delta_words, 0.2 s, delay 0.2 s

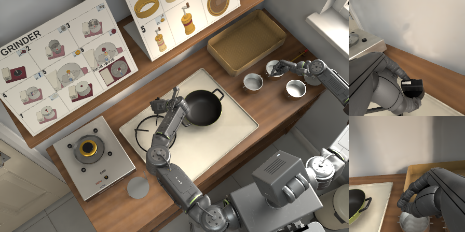R 444 1409 795, -70 64 -31, -41 -1 91, 0, tips 8 39 103, 18 37 103, 5 37 58, -8 35 51, -18 34 47. L -92 1517 702, -6 87 50, 99 0 12, 19, tips 13 -17 104, 13 -60 106, 5 -38 53, -9 -36 48, -18 -35 43. Base. Camera 1629, -1 92 38, 100 1 0

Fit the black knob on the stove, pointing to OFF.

R left 1t502499500i500500500m500500501r500500500l500500500 L left 1 close 15t500493499i501507499m500500500r500501500l500500500 B472615475
